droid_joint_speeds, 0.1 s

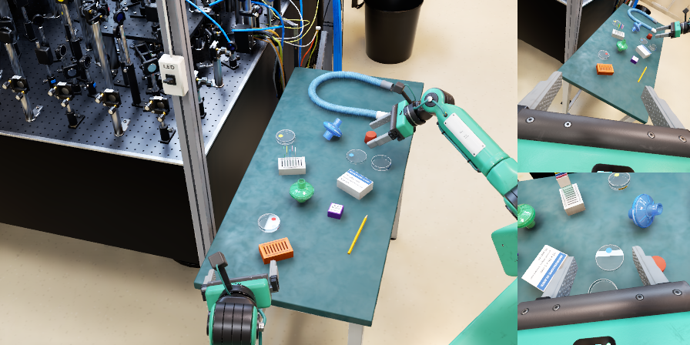R joints 52 38 -15 50 -104 68 -55, 822 -494 99, 64 46 -62, 59 -80 1, 76. L joints 36 39 -5 130 -111 81 13, 557 213 317, 65 -62 -44, -64 -76 13, 110. Torso joints 530. Base. Camera -122 713 1332, 57 -47 -67, -67 -74 -5

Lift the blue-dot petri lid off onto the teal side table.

[-0.09, 0.09, 0.03, 0.21, 0.03, 0.05, 0.12, 0.31, 0.00, 0.00, 0.00, 0.00, 0.00, 0.00, 0.00, 0.00, 0.000, 0.000, 0.000, 0.00]
